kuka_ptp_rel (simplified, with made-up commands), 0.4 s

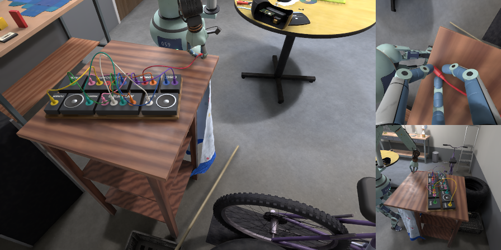R joints -32 20 119 9 45 38, 267 238 889, -27 7 -96, 94 -22 -28, 19, tips 0 -19 147, 15 8 146, -15 8 146. Torso joints 244. Base. Camera 1146 456 1478, -60 -21 -77, -27 96 -5

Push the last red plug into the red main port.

PTP_REL {A1 -0.50, A2 -0.27, A3 0.63, A4 0.11, A5 -0.40, A6 0.38}
GRIP(10.1)
SET_thumb({thumb_x 0.0, thumb_y 2.0, thumb_z -0.8})
SET_index({index_x -3.3, index_y -1.8, index_z -0.1})
SET_middle({middle_x 3.2, middle_y -1.7, middle_z -0.1})
